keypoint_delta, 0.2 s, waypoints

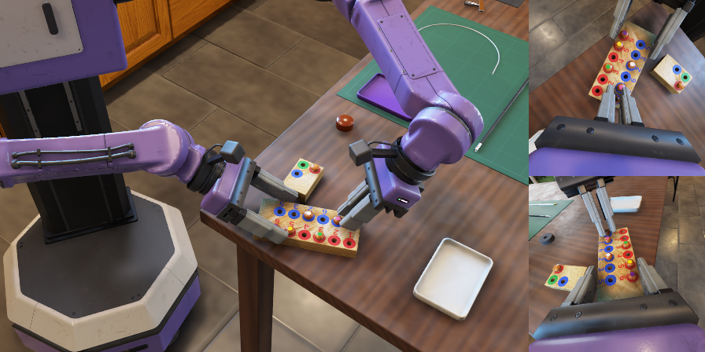R 35 736 581, 85 49 -19, -22 0 -97, 69. L 138 723 569, -50 86 -3, -5 0 100, 13. Camera 1564, 1 74 67, 100 -1 0

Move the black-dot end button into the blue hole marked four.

R501502500496501490501501510 L500507500501499487500499513
